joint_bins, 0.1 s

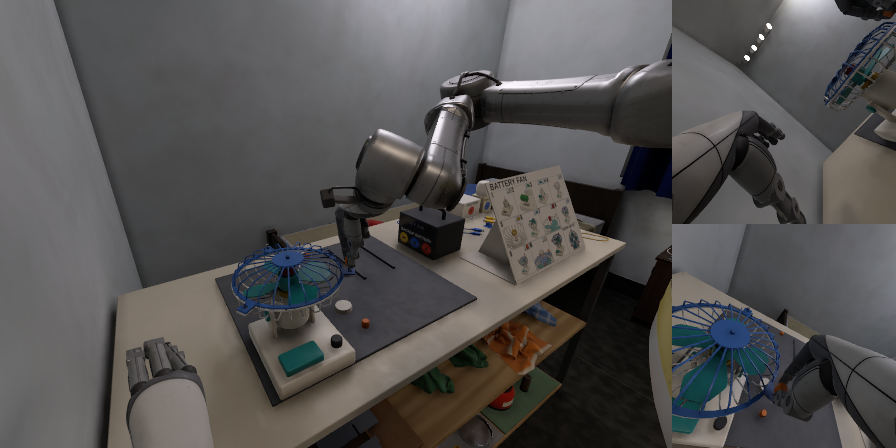R joints 83 44 -92 135 54 -104 143, 529 -94 213, 0 0 -100, 84 -55 0, 1, tips 17 40 133, 17 67 136, 7 49 67, -11 47 60. L joints -15 18 -15 125 -14 -17 14, 544 256 156, 81 -3 -59, -56 29 -78, 104, tips 9 10 133, 25 -112 135, 7 -113 135, -11 -113 131. Torso joints 762. Base. Camera 210 315 507, 60 -70 -39, -76 -65 -1

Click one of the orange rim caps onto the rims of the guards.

127 127 127 127 126 128 128 0 128 128 128 128 128 128 128 128 128 128 128 128 128 128 128 128 128 128 128 255 128 128 128 128 128 128 128 128 128 128 128 128 128 128 128 128
